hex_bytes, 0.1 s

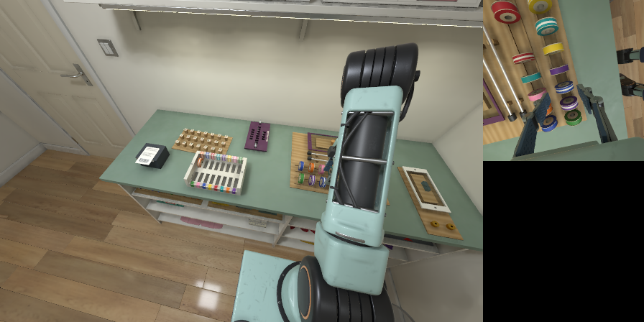R 401 665 458, 0 100 0, -22 -1 -98, 66. Base. Camera 1563, 0 78 63, 100 0 0

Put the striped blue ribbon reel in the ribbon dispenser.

80580C883800800800858800800800
